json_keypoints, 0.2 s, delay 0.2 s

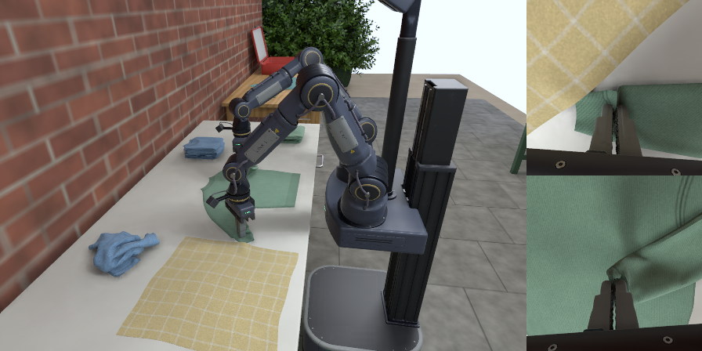R 501 -42 887, -1 -1 -100, -1 -100 1, 3. L 434 299 814, 0 0 -100, 64 -77 0, 4. Base. Camera 196 1135 1457, 17 -87 -46, -98 -18 -3
{"right": {"points": [501.8, -41.2, 1006.6, 500.9, -30.6, 886.5, 500.7, -53.4, 886.7]}, "left": {"points": [433.8, 298.9, 934.4, 441.5, 289.9, 814.4, 426.4, 307.9, 814.3]}, "base": [0.0, 0.0, 0.000]}

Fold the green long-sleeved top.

{"right": {"points": [514.3, 3.7, 963.5, 512.6, 13.6, 843.5, 514.3, -7.3, 843.6]}, "left": {"points": [433.8, 299.1, 931.5, 441.0, 290.3, 811.5, 426.3, 307.9, 811.5]}}
